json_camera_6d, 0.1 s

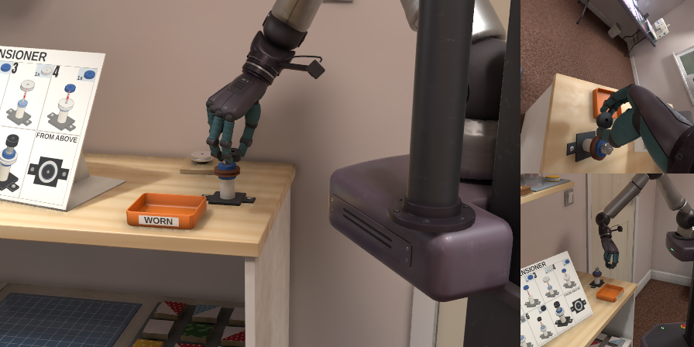R -49 -36 1282, -13 89 44, -67 25 -70, 26, tips 15 23 124, 24 64 125, 6 65 126, -10 42 58, -22 41 53. Base. Camera 1266, 0 -95 -30
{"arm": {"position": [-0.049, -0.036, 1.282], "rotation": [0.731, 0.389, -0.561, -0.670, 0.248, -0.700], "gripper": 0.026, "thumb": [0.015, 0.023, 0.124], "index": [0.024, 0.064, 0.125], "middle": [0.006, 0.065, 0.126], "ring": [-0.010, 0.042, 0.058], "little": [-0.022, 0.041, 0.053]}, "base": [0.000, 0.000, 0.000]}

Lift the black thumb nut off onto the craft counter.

{"arm": {"position": [-0.045, 0.028, 1.275], "rotation": [0.914, 0.183, -0.362, -0.403, 0.306, -0.863], "gripper": 0.011, "thumb": [0.016, 0.030, 0.123], "index": [0.023, 0.061, 0.125], "middle": [0.006, 0.061, 0.124], "ring": [-0.010, 0.042, 0.058], "little": [-0.021, 0.041, 0.052]}, "base": [0.000, 0.000, 0.000]}
